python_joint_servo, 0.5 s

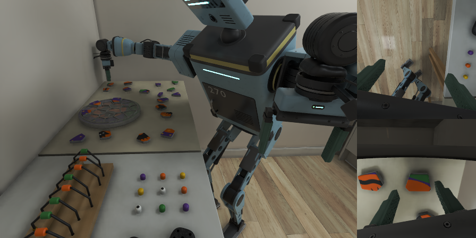R joints -3 87 44 46 83 -95 -22, 287 -825 54, -1 1 -100, -40 -92 -1, 66. L joints 122 73 -60 121 -73 115 -90, 392 363 201, 0 0 -100, 61 -79 0, 110. Torso joints 324. Base. Camera 773 445 439, -58 -66 -48, -76 65 1
right.servo_j([-0.055, 1.514, 0.764, 0.807, 1.444, -1.651, -0.392])
right.gripper.move(0.066)
left.servo_j([2.131, 1.269, -1.042, 2.115, -1.281, 2.013, -1.577])
left.gripper.move(0.110)
torso.move(0.324)
base.move(0.000, 0.000, 0.000)

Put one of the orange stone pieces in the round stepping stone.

right.servo_j([-0.063, 1.494, 0.738, 0.826, 1.453, -1.611, -0.366])
